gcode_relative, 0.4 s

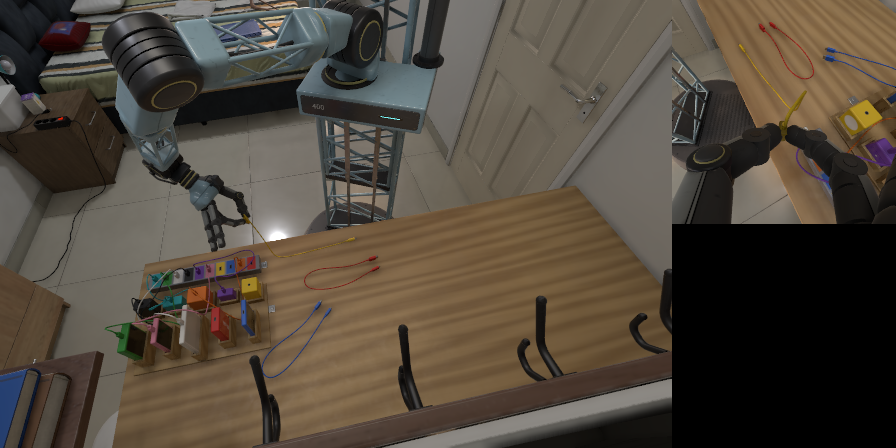R 410 -267 192, 2 71 -70, 100 -2 0, 1, tips 0 -14 175, 30 126 156, 0 11 178, -30 126 155. Camera 904 253 1016, -54 -21 -81, -31 95 -4

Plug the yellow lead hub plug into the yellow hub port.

G91 G1 X40.2 Y-39.2 Z-3.5 A1.9 B0.2 C-25.9 S0.0
